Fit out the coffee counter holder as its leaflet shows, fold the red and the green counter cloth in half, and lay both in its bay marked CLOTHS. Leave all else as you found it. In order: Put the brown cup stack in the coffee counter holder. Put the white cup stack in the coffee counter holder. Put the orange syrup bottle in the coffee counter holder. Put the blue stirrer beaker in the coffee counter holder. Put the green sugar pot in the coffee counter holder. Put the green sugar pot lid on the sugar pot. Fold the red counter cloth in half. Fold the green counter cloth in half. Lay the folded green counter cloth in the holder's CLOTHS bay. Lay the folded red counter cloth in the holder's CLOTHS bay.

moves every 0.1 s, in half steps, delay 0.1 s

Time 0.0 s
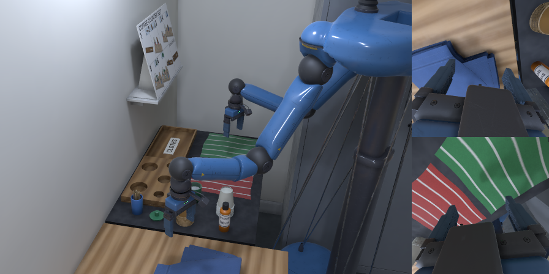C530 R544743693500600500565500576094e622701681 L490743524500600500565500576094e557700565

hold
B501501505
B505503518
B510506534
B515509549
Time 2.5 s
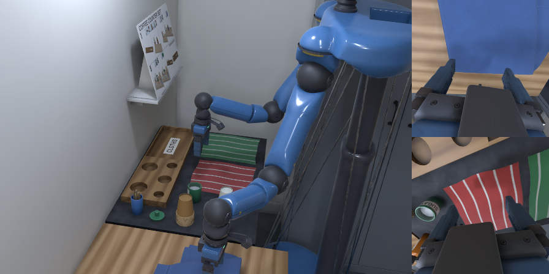C530 R507743651500600500533500594094e584701667 L517743473500600500533500594094e565700535

E444464
hold
hold
hold
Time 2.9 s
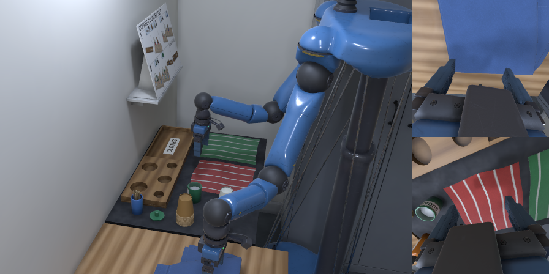C530 R507743651500600500533500594094e584701667 L517743473500600500533500594094e565700535

hold
hold
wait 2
R505498513500496502500 L495500512500502502500
R509496529500490506500 L484500527503504503500
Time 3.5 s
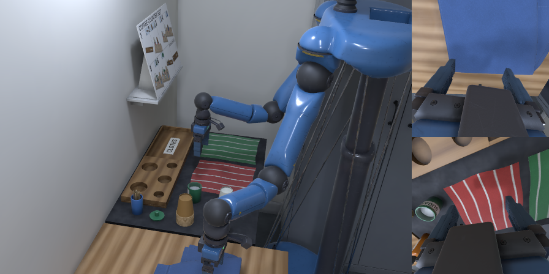C530 R507743651500600500533500594094e584701667 L517743473500600500533500594094e565700535

R515492550499484513500 L471500549504506507500
R522490569498476517500 L458500571507510511500
R527490580499472519500 L450500585510512514500
R528488584499472521500 L445500593510512514500
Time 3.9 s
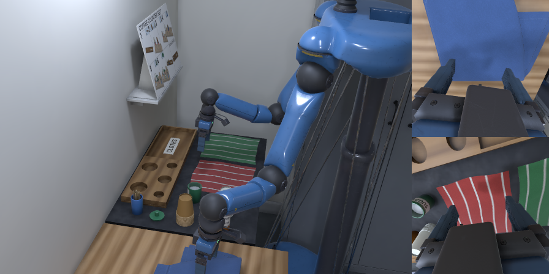C530 R510741661491600499521503598094e591706671 L510744483495600503538499593094e565703540

R526486584501472520500 L446500596508514515500
R525488582501470520500 L451502597510514516500
R525488582499470521500 L458502602510514516500
R527486582499470519500 L467500604510514516500
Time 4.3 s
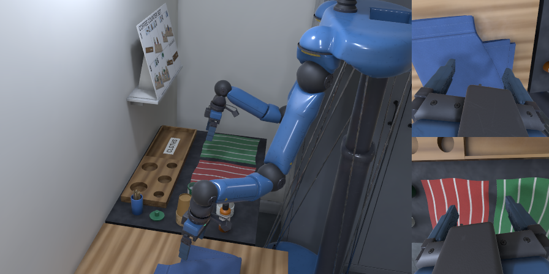C530 R516739680476597495498505600094e604711678 L499744504485598511547497588094e566706549

R527486582501470518500 L478500607510514516500
R527488582501470520500 L489500608510514516500
R526488578501472520500 L499500608510514516500
R525486572501476518500 L505500608510514516500
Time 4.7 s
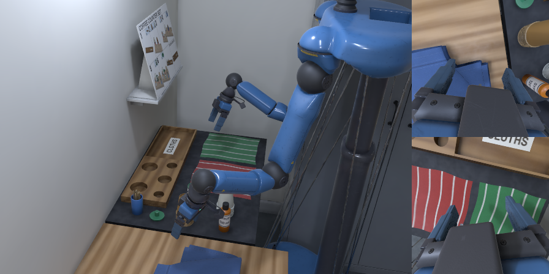C530 R522736698464592487474504596094e613713682 L493744528475595520557498582094e572711559

R520490553499482513500 L513500608512514515500
R512494532500488508500 L517500605512514514500
R504498515501494504500 L517502597509512512500
L514500587507510513500
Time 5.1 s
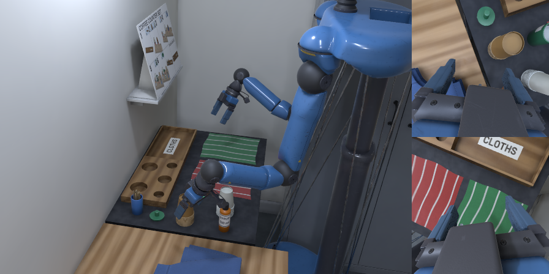C530 R526733710456588480460500592094e616713685 L496744552467589530566498575094e583714569

L510500563507508511500
L506500538505506505500
L502500516
hold
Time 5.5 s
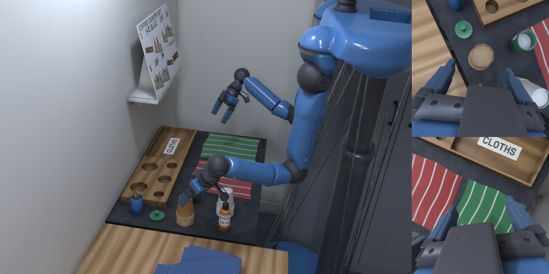C530 R526733711456588480459500591094e616713685 L498744567463586536570500571094e591715573

L500500498500500502500
hold
hold
L497510505
